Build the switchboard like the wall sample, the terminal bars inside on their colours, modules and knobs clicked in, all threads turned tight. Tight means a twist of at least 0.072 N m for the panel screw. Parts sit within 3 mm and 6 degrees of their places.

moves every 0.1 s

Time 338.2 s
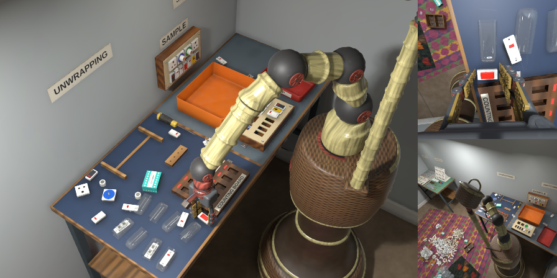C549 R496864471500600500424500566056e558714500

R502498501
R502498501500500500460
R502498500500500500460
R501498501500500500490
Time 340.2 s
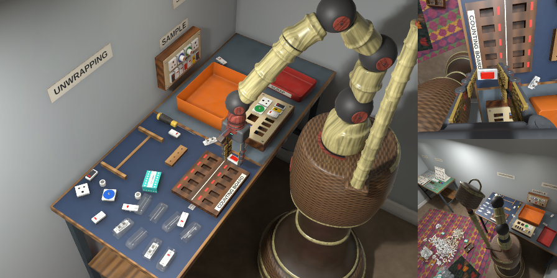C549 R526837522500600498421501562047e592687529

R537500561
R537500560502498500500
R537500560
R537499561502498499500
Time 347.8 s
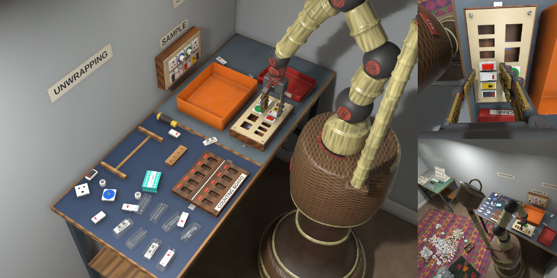C549 R568847592500600500417500555056e605688554

R513515517
R508515510
hold
hold
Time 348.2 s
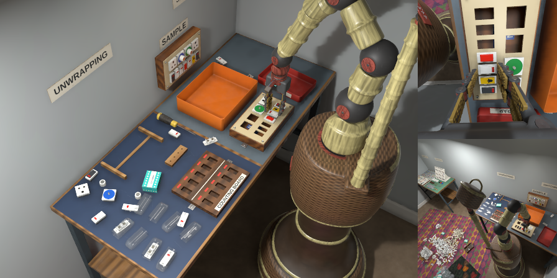C549 R571851597500600499417501556041e603690560

hold
hold
hold
hold
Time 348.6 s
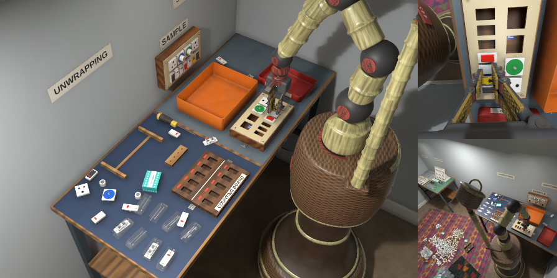C549 R571851597500600500417500556020e603690559

R501501500
R501504500
R501506500
R500505500
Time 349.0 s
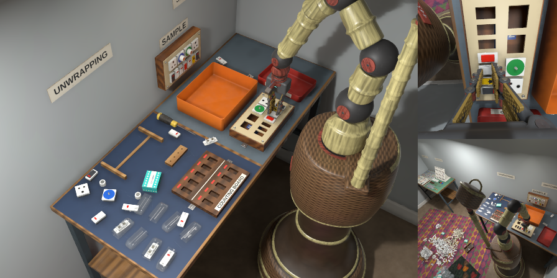C549 R571853597501600499417501556020e602691561

R499504500
hold
hold
R499504500
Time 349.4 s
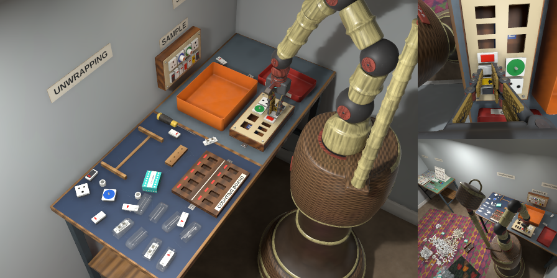C549 R571853597501600500417501556020e602691561

R499507500
R499509499
R499510499
R499508499
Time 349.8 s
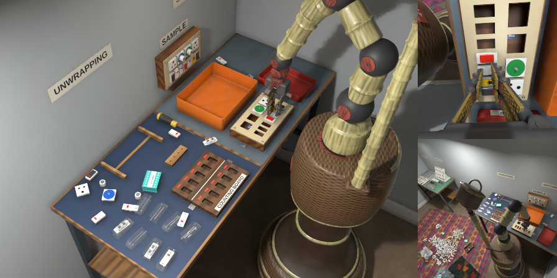C549 R571854597501600500417501556020e601692562

R500508498
R500510498
R500511498
hold
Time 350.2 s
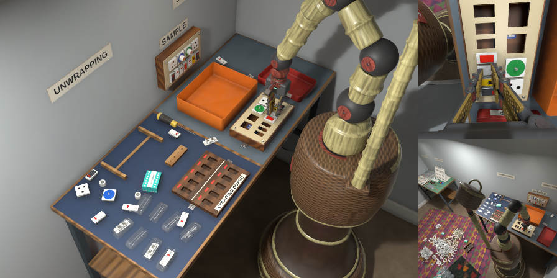C549 R571854597501600500417500556020e601692562

hold
R500506498
R499501497499500501500
R499496497
